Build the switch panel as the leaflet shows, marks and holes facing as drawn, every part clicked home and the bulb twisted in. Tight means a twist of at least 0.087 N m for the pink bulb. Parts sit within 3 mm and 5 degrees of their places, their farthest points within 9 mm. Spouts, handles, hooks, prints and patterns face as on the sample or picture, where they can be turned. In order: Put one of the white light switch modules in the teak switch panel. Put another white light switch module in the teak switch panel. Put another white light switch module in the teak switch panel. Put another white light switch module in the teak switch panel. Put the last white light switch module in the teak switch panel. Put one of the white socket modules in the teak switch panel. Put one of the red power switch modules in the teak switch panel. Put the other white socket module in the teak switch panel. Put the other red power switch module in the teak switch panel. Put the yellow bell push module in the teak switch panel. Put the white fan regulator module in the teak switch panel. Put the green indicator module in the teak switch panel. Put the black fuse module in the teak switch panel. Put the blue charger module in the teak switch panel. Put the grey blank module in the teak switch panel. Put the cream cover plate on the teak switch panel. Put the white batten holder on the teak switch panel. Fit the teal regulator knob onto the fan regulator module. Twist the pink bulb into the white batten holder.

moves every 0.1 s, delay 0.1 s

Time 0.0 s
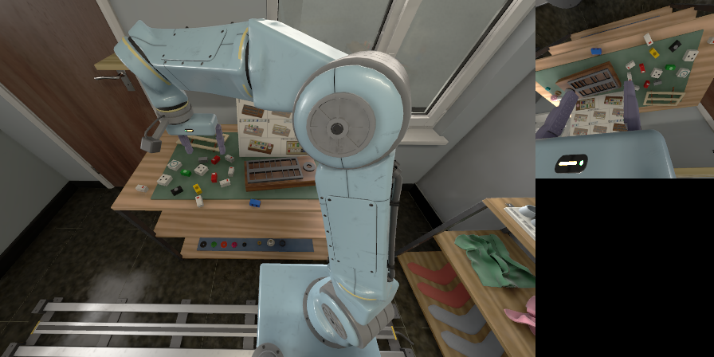C550 R454583336500600500400500503072e523530292

hold
B500502500
B500509500
B500517500
B500526500
B500534499
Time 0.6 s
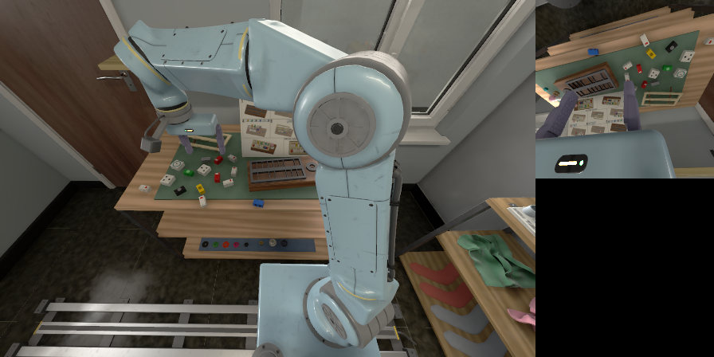C550 R454583336500600500400500503072e523530292

B500543499
B499549500
B499555500
B500559499
B500563499
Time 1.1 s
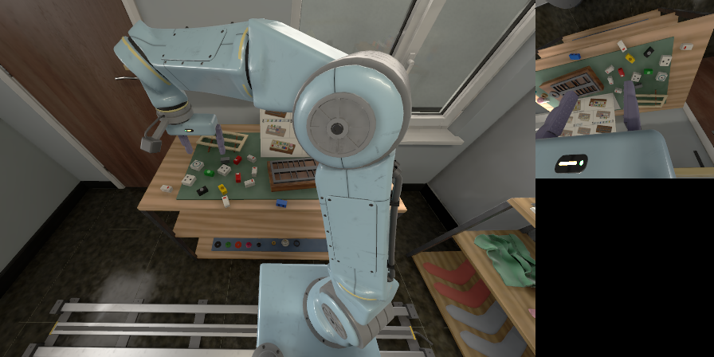C550 R454582336500600500400500503072e526530292

B499565499
B499568499
B500568499
B499568500
B499566500
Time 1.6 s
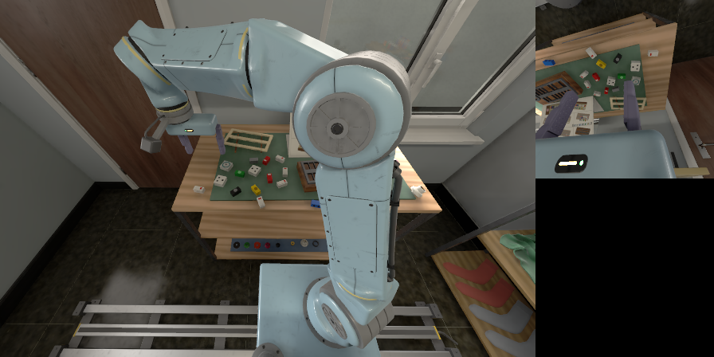C550 R454583336500600500400500503072e523530292

B500562499
B499559499
B499553499
B500549499
B499542500
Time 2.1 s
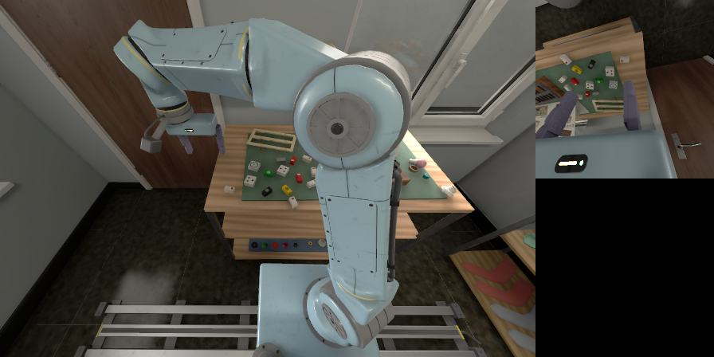C550 R454583336500600500400500503072e523530292

B499534500
B500526500
B500518500
B500510500
hold
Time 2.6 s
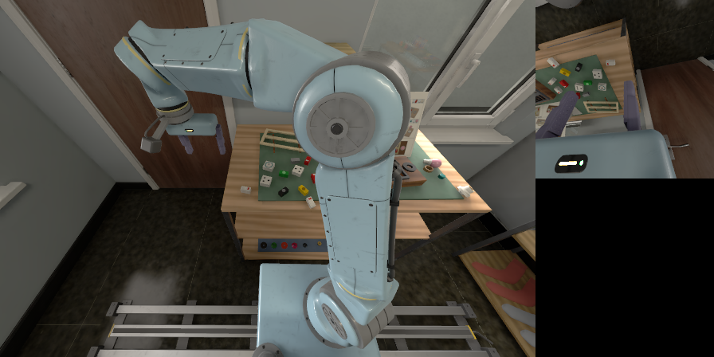C550 R454583336500600500400500503072e524530292

hold
hold
hold
hold
R501505502500500500479
R503511505500501500500
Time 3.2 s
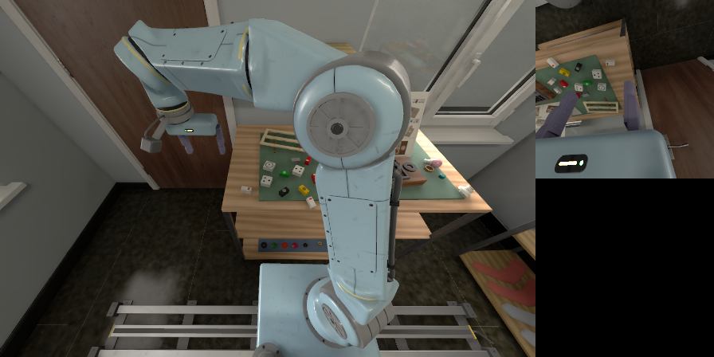C550 R454583336500600500400500503072e523530292

R506522509500502500500
R509531513500503500500
R511539517500503500500
R513544520500504500500
R513546520500504500500
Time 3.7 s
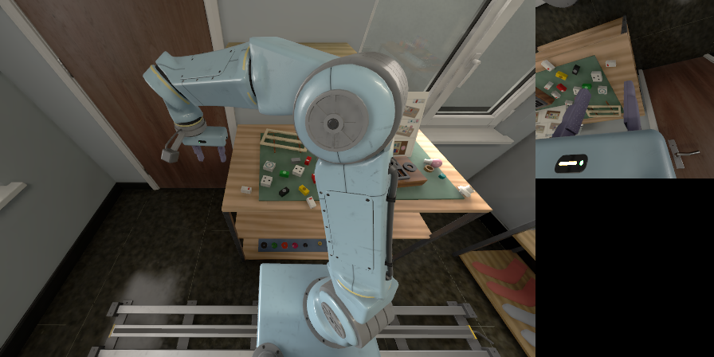C550 R458596341500600500400500506051e524531296

R513547520500504500500
R514547520500504500500
R513547520500504500500
R513547520500504500500
R513545520500504500500
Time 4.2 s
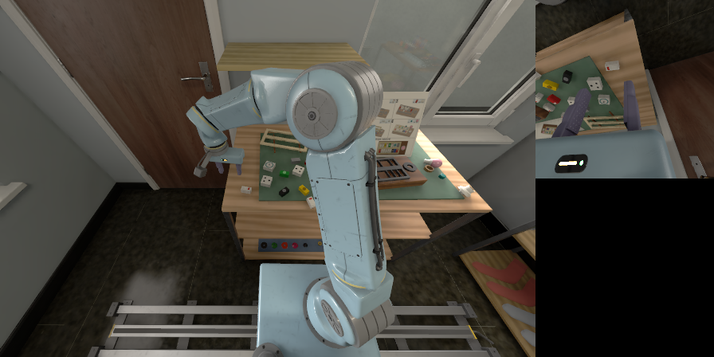C550 R465622352500600500401500514051e522536306

R513546520500504500500
R512546519500503500500
R511542516500503500500e498519525
R509535513500503500500
R506525509
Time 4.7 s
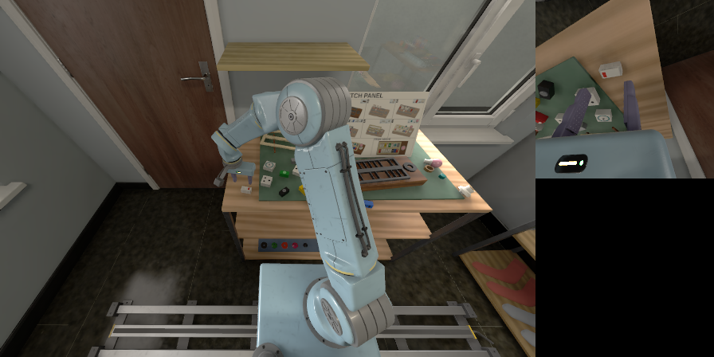C550 R471647362500600500402500520051e520546319

R503516505501501500500
R501506501
R500502500
hold
R500500500
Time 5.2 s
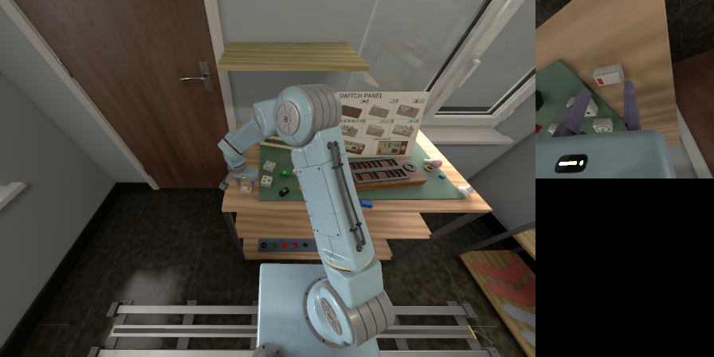C550 R473655365500600500403500522051e519550324

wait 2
R500503499
R500506499
R501511499500499500500
R501513499
R501512499
R501508499500500500460
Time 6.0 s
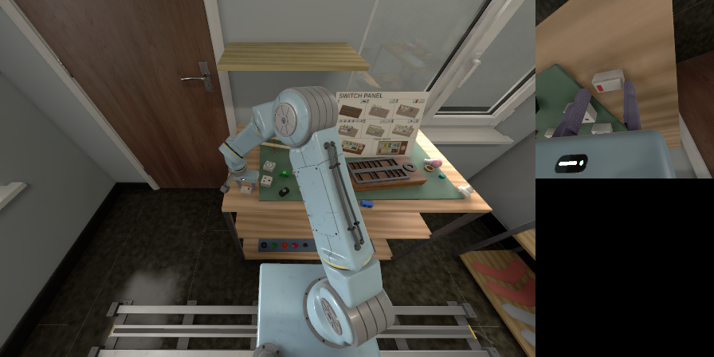C550 R473659365500600500402500521051e518552325

R501504500499500500460
R500501500500500500460
R500500500500500500460
R500500500500500500490
R500500500500500500490
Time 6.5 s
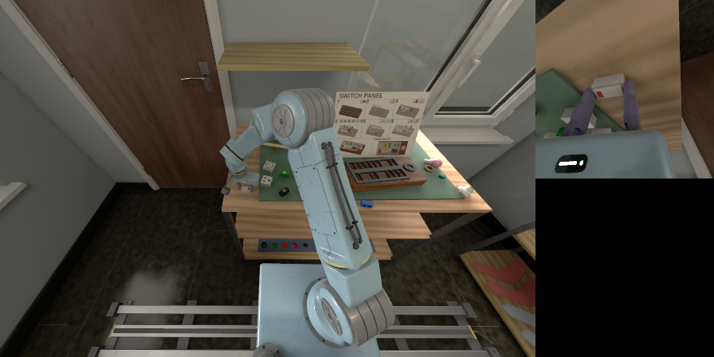C550 R474661364500600500402500521041e518553326

R500499500500500500490
R500493500
R502486501500499500500
R511478502500495500500
R522473503500490500500
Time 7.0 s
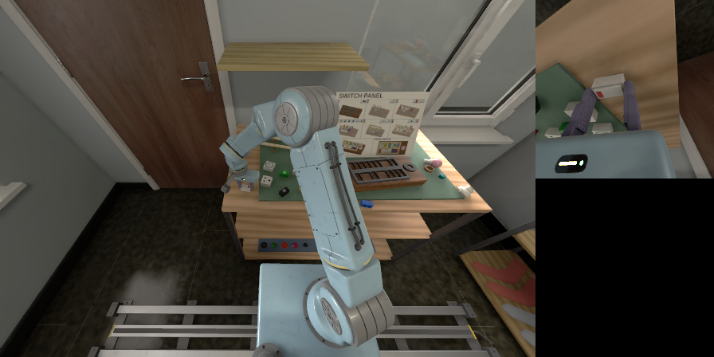C550 R475657365500600500402500520041e519551325

R536475505500484500500
R547481507500479500500
R553488508500477500500
R554492508500476500500
R556495509500476500500
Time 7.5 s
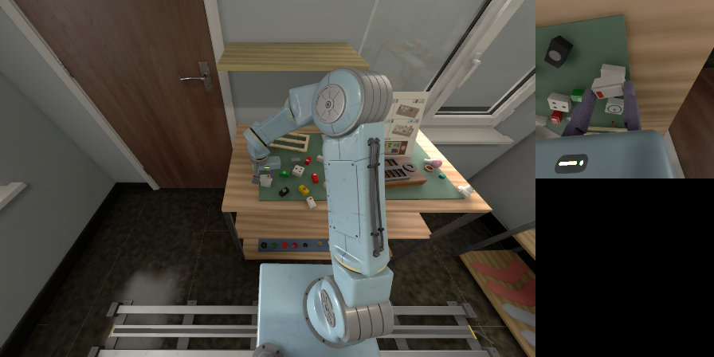C550 R498646368500600500401500485041e536543320

R555496508500476500500e539496497
R555496508500475500500e539497496
R555496508500476500500e537498495
R554496508500476500500e535500494
R555496508500475499500e534501493
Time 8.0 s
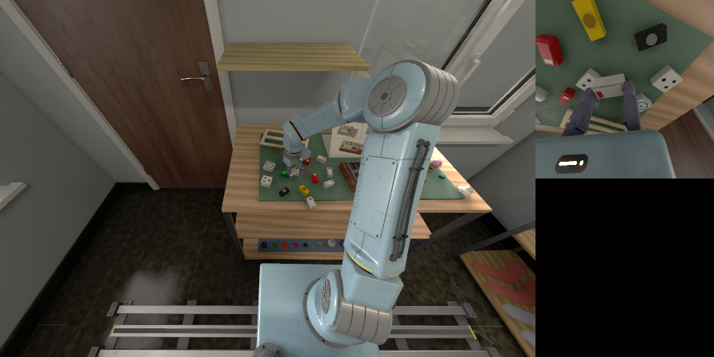C550 R528644372500600500418500443041e557540318

R556496508500475500500
R554496508500476500500
R556496509500475500500
R554496509501476500500
R555496508501476500500
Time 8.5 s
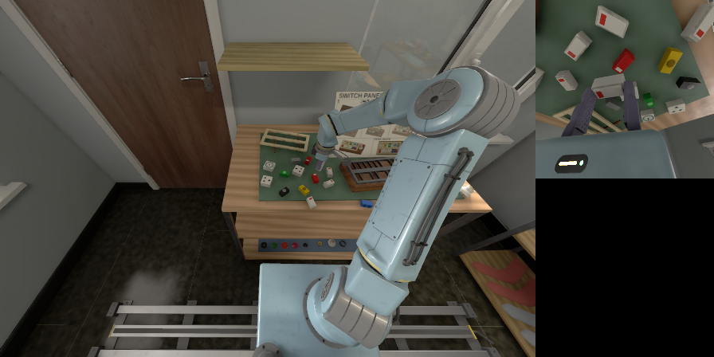C550 R558641376500600500453500412041e575542314

R555496508500475500500
R555497509500475500500
R553497508500476500500
R548499507500479500500
R539502506500482500500
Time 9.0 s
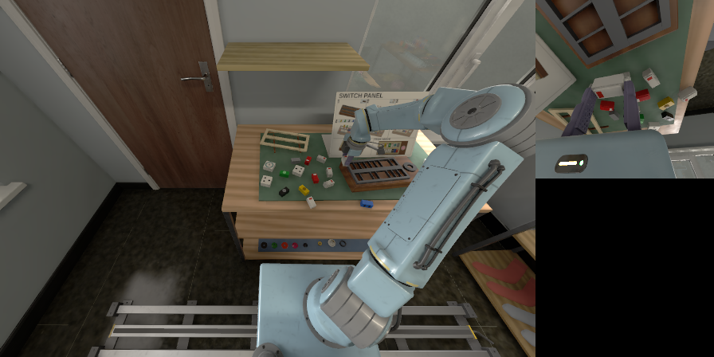C550 R587640381500600500496500400041e592547310

R526504504500488499500e517511499
R513505502500494499500e511507500
R505503501500497500500e505503501
Re501501500
R500500500
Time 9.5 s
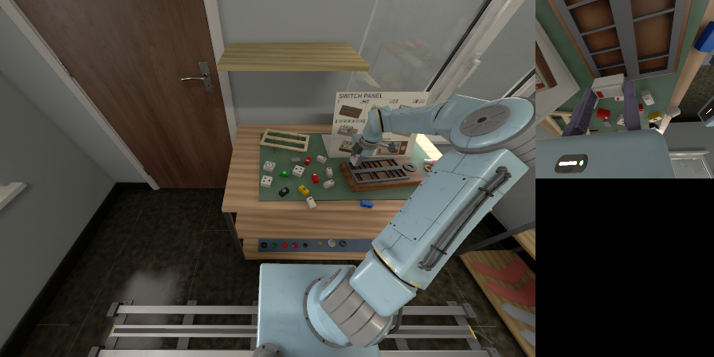C550 R597642382500600500512500401041e600552310

hold
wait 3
R500506499
R500511498
R500514499
R500515500
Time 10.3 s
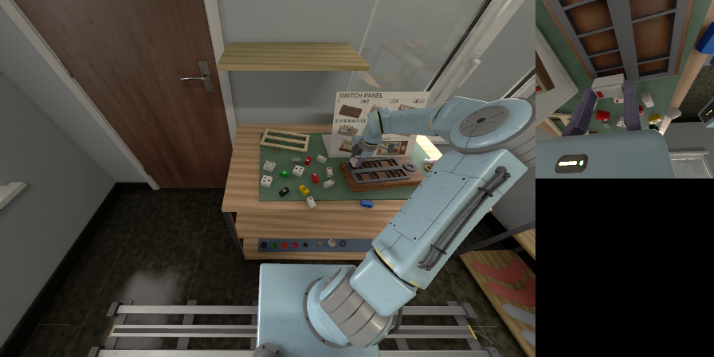C550 R597644382500600500512500401041e600553311

R500517500
R500516499
R500514499
R500518499
R500519499
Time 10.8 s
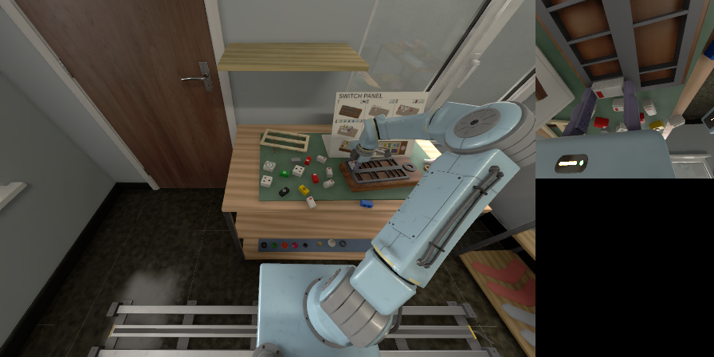C550 R598649382501600501512500401041e601555313

hold
hold
R500510499
R500503499498500500510
R500501499498500500506
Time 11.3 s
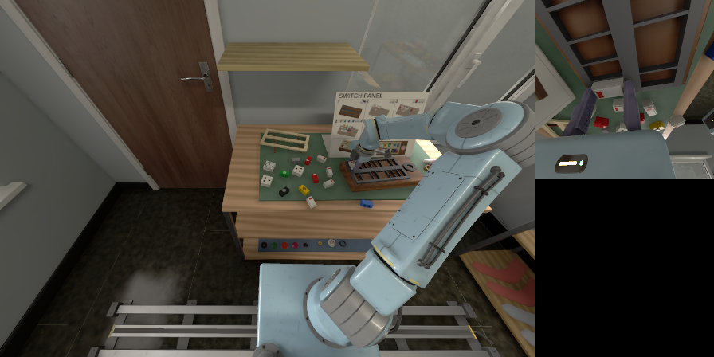C550 R597649382500600501512501401041e601554313

hold
hold
hold
R501499499
R501498498
R500492498
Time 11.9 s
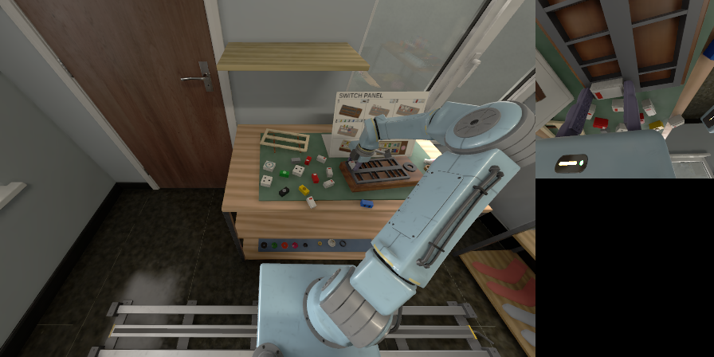C550 R597649381500600499512499401047e601555313

R499486499
R497483500
R493486500500501500500
R483493500500503500500
R472502499500505500503
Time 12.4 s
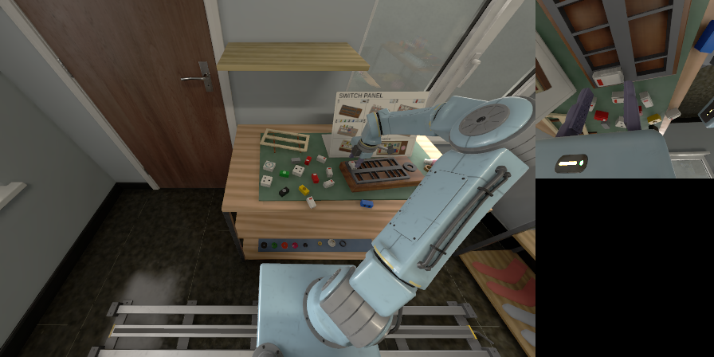C550 R596643381500600500511500401047e599551310

R464510498500506500500
R460515498500507500500
R464516499500507500500
R471516499500506500500
R482513499
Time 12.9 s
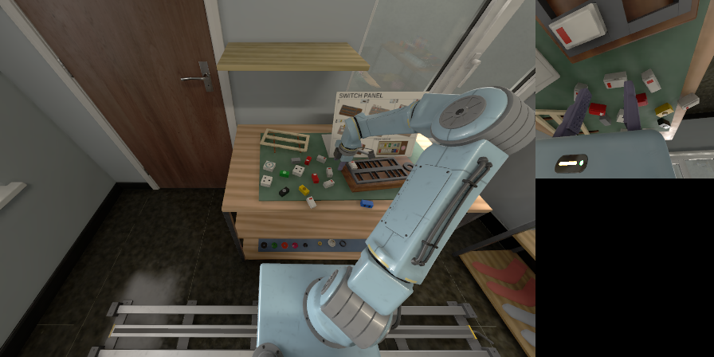C550 R578648380501600500499500400050e591549315

R492510499
R498505500
R498502500
hold
hold
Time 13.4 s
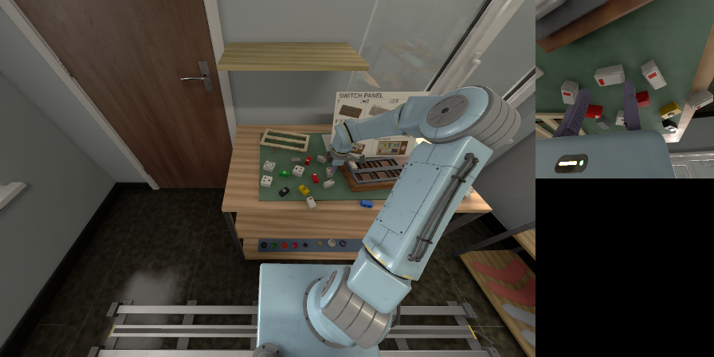C550 R573652380501600500497500400050e588551318

hold
R500510501500501501500e506506504
R500518501500502501500e507510508
R500517501e504509507
R499509501
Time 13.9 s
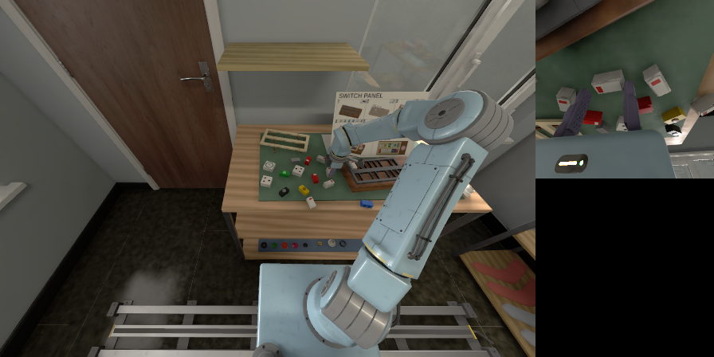C550 R572657380499600500495500400050e590553320

hold
hold
R501500500501500500460
R501500500500500500460
R500500500500500500460
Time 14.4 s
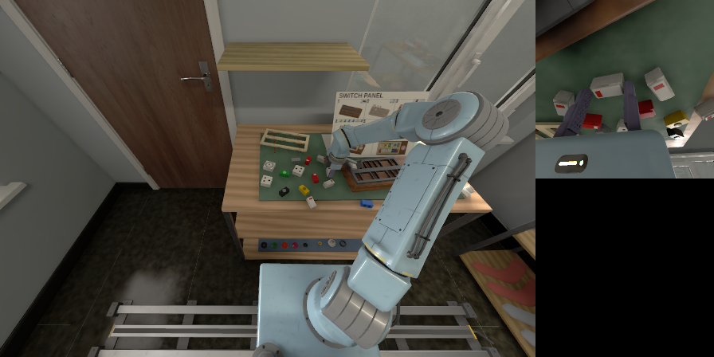C550 R573659380500600500495500400046e590554321

R499500500500500500460
R500500500500500500490
R500500500500500500490
R500499500500500500490
R500495500
R501488500
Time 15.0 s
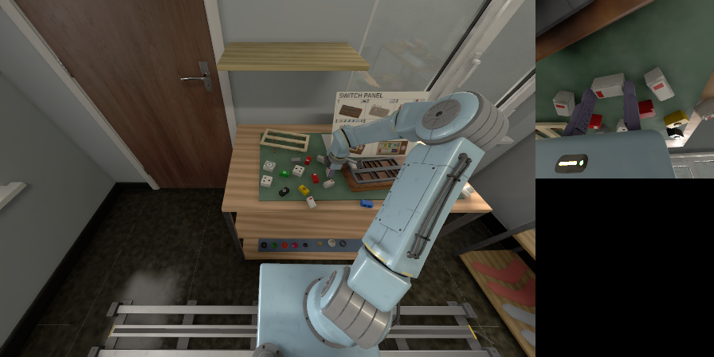C550 R572658380500600500495500400041e590554321

R504477500
R509468501500499500500
R522465502500497500500
R534469503500496500500
R544478503500496500500
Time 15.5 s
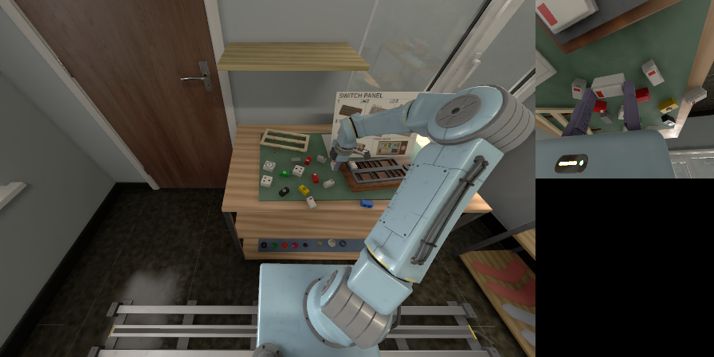C550 R577645381500600500497500400041e591549314

R548488504500495500500
R552496505500494500500
R551500504500494500500
R546502503500495500500e522515498
R538504503500496500500e519514500
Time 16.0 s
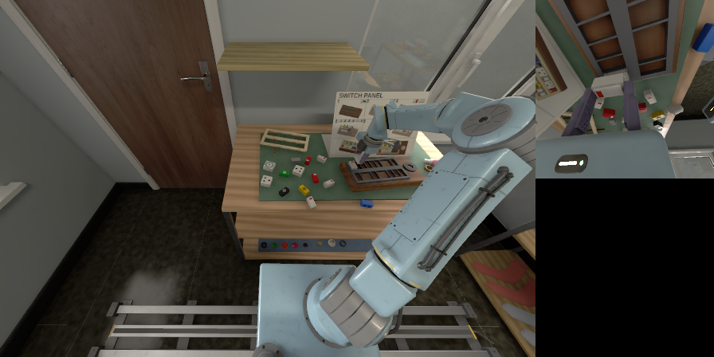C550 R603639383500600500507500400041e600552309

R526506503e513511501
R513506502500499499500
R504504500500499499500
R501501500
R501501500
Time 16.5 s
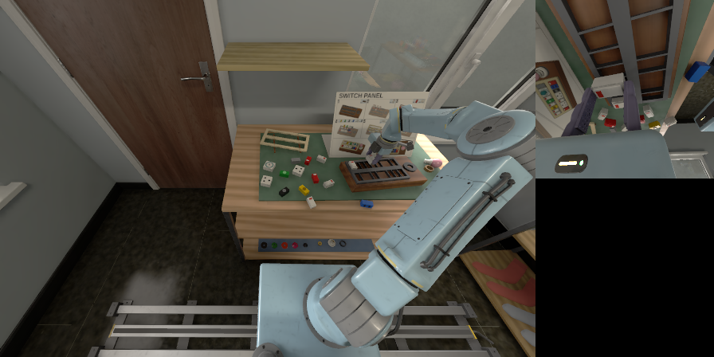C550 R615642384500600500511500401041e606557310

hold
hold
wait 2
R500505500
R500510500
R500514500
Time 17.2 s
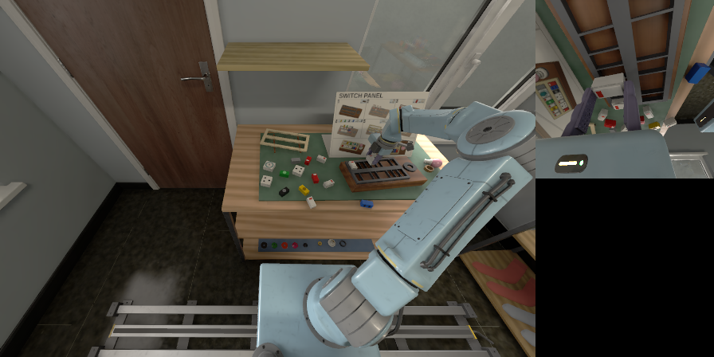C550 R616642384500600500511500401041e607557310

R500516500
R500516500
R500516500
R500515500
R500518499
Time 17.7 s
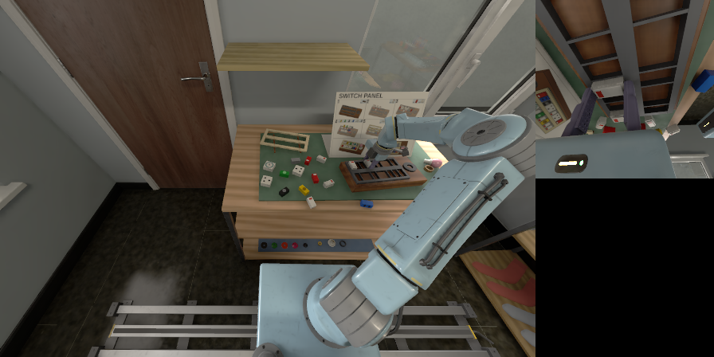C550 R616649384500600500512500401041e608560312

R501519499
hold
hold
R500510499
R500502499498500500510
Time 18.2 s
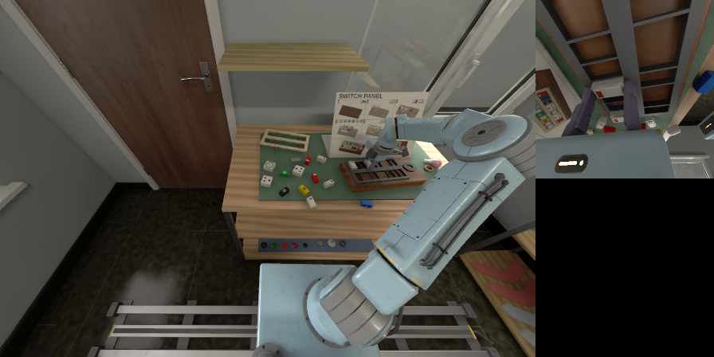C550 R616649384500600502512502401041e609560312

R500500499499500500506
hold
hold
hold
R501500499
R501499498
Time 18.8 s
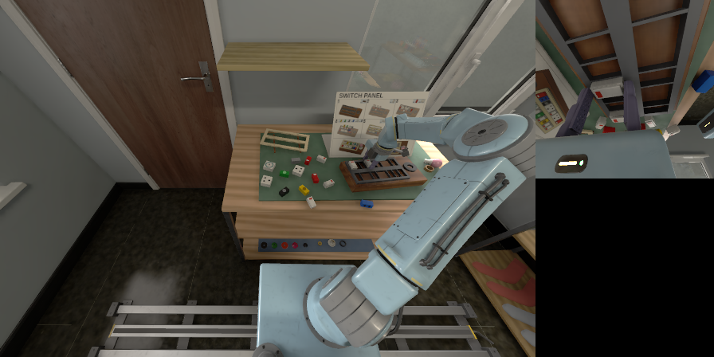C550 R615649384500600501512501401047e608560311

R501492498
R499485499
R497481499500502500500
R493481499500505500500
R484485496499511500500
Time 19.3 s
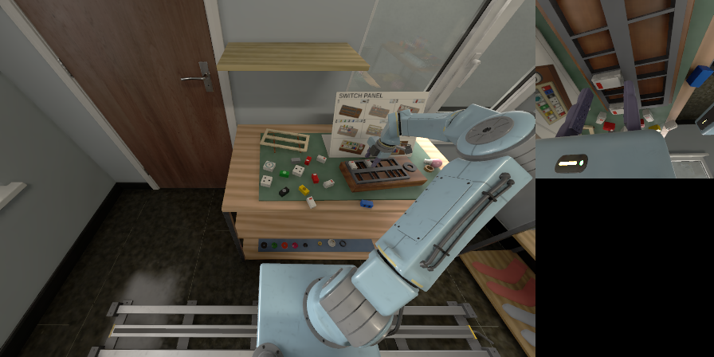C550 R615644383500600501510501401047e606557310

R474491492499518500504
R464497489500524500500
R458502487500529500500e479483496
R454506486500532500500
R453508485500534500500
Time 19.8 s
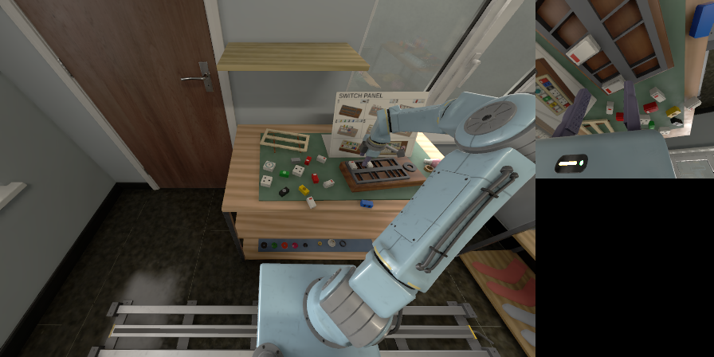C550 R597640378500600500468500405051e594546307

R453509486500534500500
R453510486500534500500
R456511486500531500500
R460512487500528500500
R469513490499523501500
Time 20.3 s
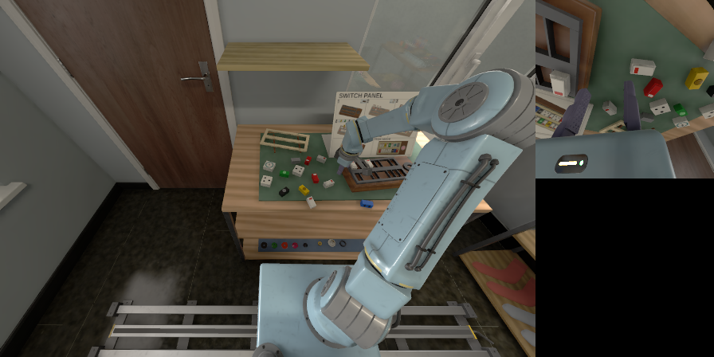C550 R572646370501600501419501441051e578540309

R477514493499517501500
R486513496500510500500
R493511498500505500500
R498506499
R500502500
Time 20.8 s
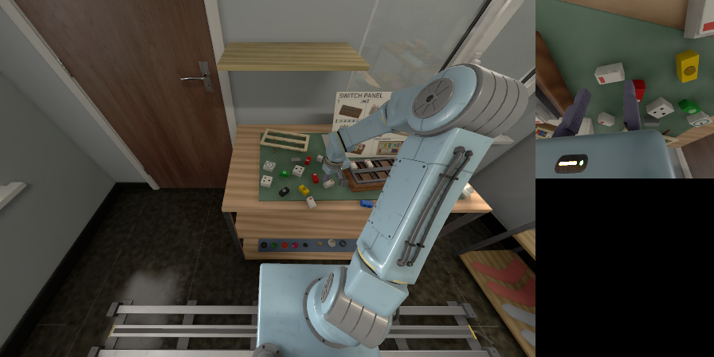C550 R563652367500600500408500461051e574540313

hold
hold
hold
R501509500
R502517500
R502516500
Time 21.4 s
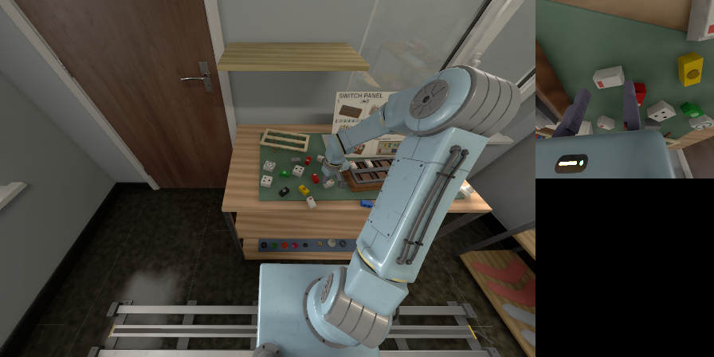C550 R563655367500600500408500461051e574541314

R501509500500500500460
R500504500500500499460
R500502500500500499460
R500501500500500500490
R500501500500500500490
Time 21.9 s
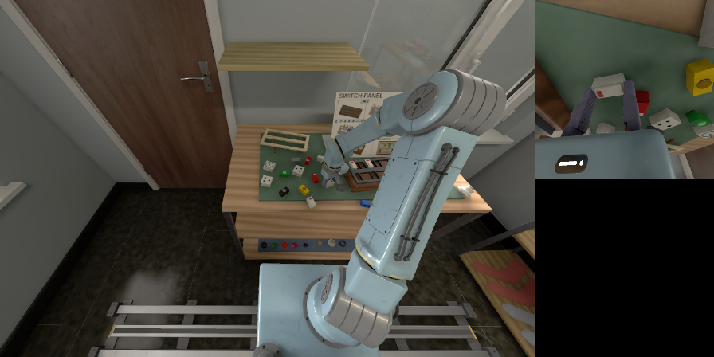C550 R564658367501600500408501461041e574544317

R500501500500500500490
R500500500
R500495500
R501488500500498500500
R507478500500494500500
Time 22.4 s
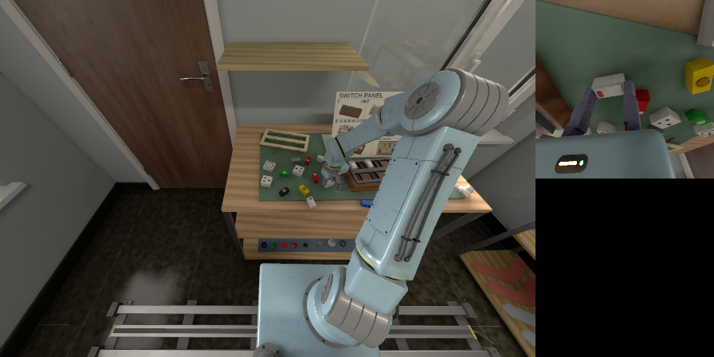C550 R564657367500600500408500461041e574543316

R516472500500490500500
R528471501500481500500
R539476501500473501500e527497479
R547482501500468501500e533502482
R552487501500465500500e533506484
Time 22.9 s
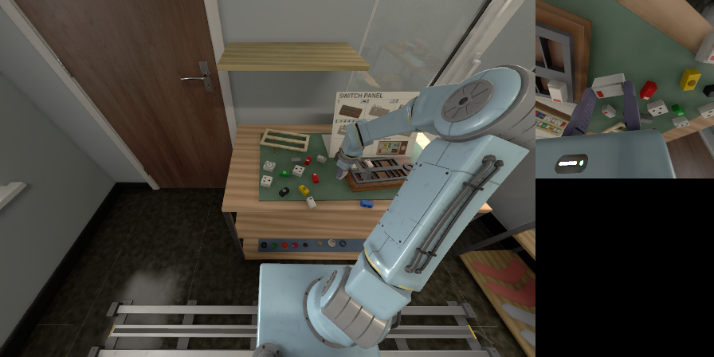C550 R581643367500600500431500428041e585540305

R553489502500463500500
R552491501500464500500
R550493501501465500500
R547496501501467500500
R540500501500473500500
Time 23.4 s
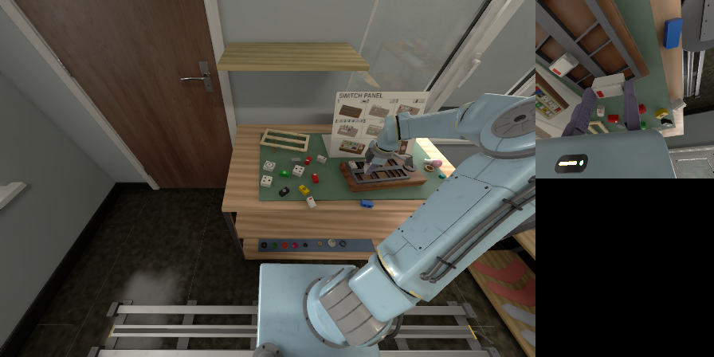C550 R606638368500600501483500401041e598544299

R530504501500479500500
R518508501500486499500
R508509500500494499500
R503506500500498500500
R501503500
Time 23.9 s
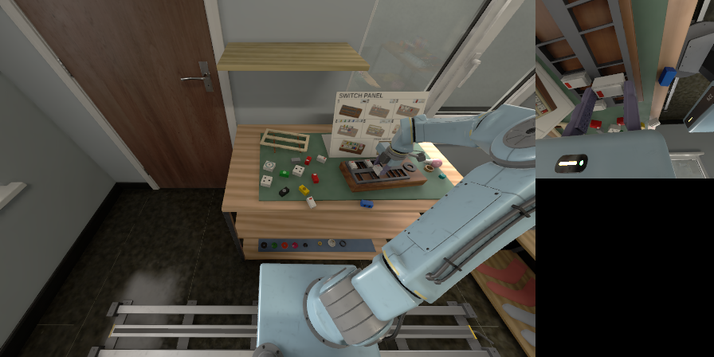C550 R617641368500600500511500401041e607550298

hold
hold
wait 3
R500505500
R500510500
R501514500
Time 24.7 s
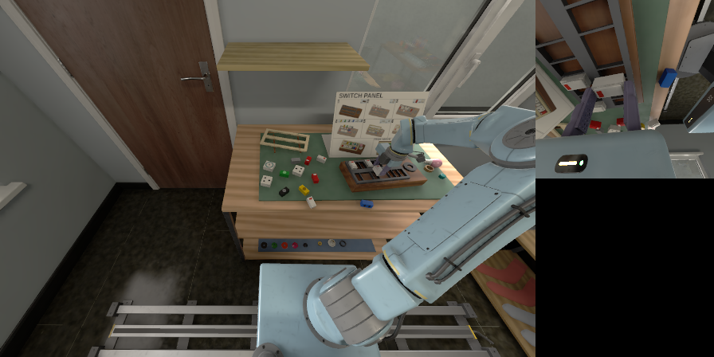C550 R617642368500600500511500401041e607550298

R500515500
R500516500
R500516499
R500516499
R500520499
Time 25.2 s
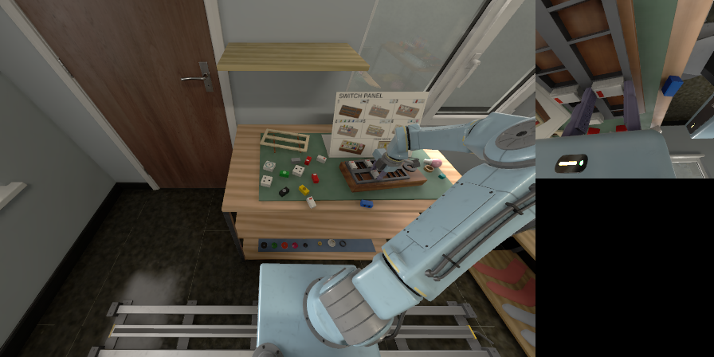C550 R618649368500600500511500401041e609553301

hold
R500520499
hold
hold
R500510499
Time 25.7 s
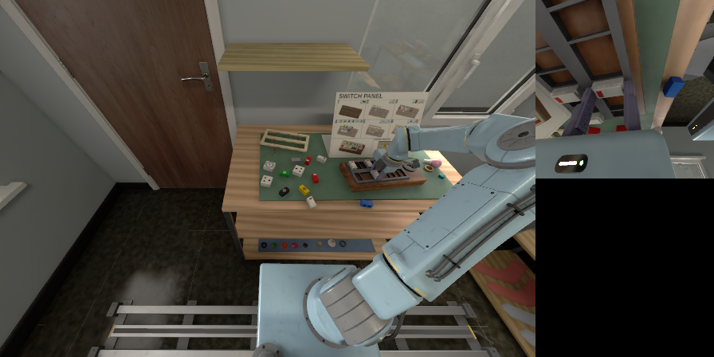C550 R618649369500600502511502401041e610553301

R500502499497499500510e502502500
R500501499498499500506
hold
R500499500
hold
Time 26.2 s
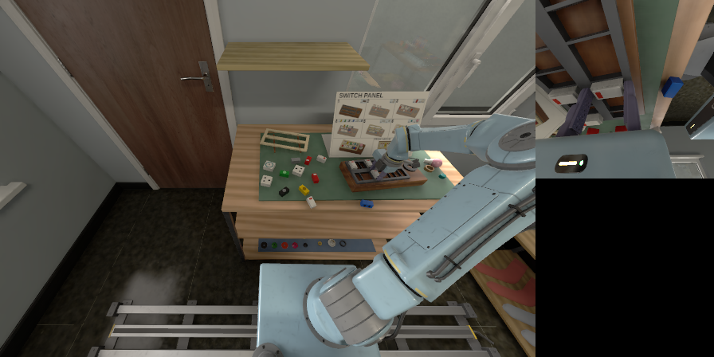C550 R617649368500600501512501401047e610553300

R500499499
R500499498
R500492499
R500485500500501500500
R498483501500503500500
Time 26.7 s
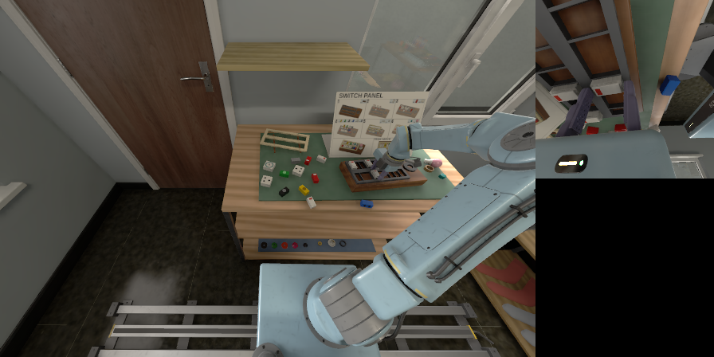C550 R618646367500600500512500401047e609551298

R496486503500505500500
R490490509500512500500
R484494514500520500504
R477498519500527500500
R472500522500533500500
